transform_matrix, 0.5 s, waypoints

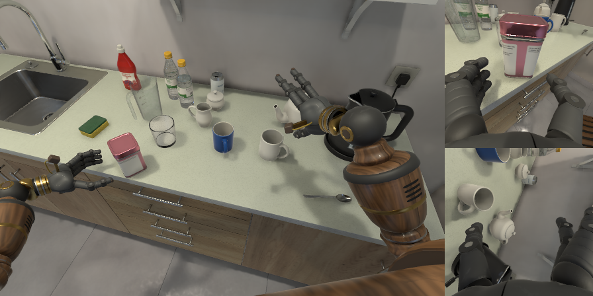R 602 -282 265, 85 16 -50, 46 26 85, 126, tips 0 -76 145, 23 103 129, 0 74 147, -23 103 129. L 646 317 58, 44 -86 -25, -89 -45 0, 101, tips 0 60 145, 23 -59 147, 0 -59 147, -23 -59 147. Camera 127 -11 679, 66 -10 -75, -15 -99 0
right matrix: -0.265 0.457 0.849 0.602 0.953 0.261 0.156 -0.282 -0.150 0.850 -0.505 0.265; gripper: 0.126; thumb: 0.000 -0.076 0.145; index: 0.023 0.103 0.129; middle: 0.000 0.074 0.147; ring: -0.023 0.103 0.129
left matrix: 0.111 -0.892 0.439 0.646 -0.220 -0.453 -0.864 0.317 0.969 0.000 -0.247 0.058; gripper: 0.101; thumb: 0.000 0.060 0.145; index: 0.023 -0.059 0.147; middle: 0.000 -0.059 0.147; ring: -0.023 -0.059 0.147

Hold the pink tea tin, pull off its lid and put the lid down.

right matrix: -0.265 0.457 0.849 0.603 0.953 0.261 0.157 -0.283 -0.150 0.850 -0.505 0.265; thumb: 0.000 -0.075 0.145; index: 0.023 0.102 0.129; ring: -0.023 0.102 0.129
left matrix: 0.102 -0.892 0.441 0.676 -0.203 -0.453 -0.868 0.250 0.974 -0.001 -0.227 0.055; gripper: 0.079; thumb: 0.000 0.049 0.145; index: 0.023 -0.047 0.147; middle: 0.000 -0.047 0.147; ring: -0.023 -0.047 0.147
